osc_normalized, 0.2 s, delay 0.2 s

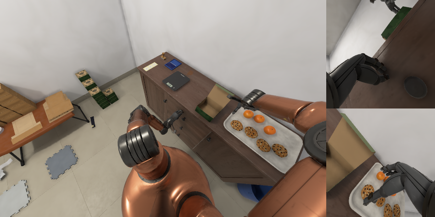R 592 8 987, 0 0 -100, 100 0 0, 81, tips 13 -10 103, 18 89 104, 3 90 105, -11 90 102. L 459 288 721, 95 -1 -30, -30 0 -95, 10, tips 13 -27 105, 19 -49 105, 5 -51 105, -8 -34 55. Camera 25 51 1545, 36 39 -85, 74 -67 0

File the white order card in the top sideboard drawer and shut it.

[0.000, 0.000, 0.000, 0.000, 0.000, 0.000, -1.00, 0.000, 0.000, 0.000, 0.000, 0.000, 0.000, 0.000, 0.000, 0.000, 0.000, 0.000, 0.000, 0.034, 0.001, 0.000, 0.000, 0.000, 0.000, 0.59, 0.000, 0.000, 0.000, 0.000, 0.000, 0.000, 0.000, 0.000, 0.000, 0.000, 0.000, 0.000]
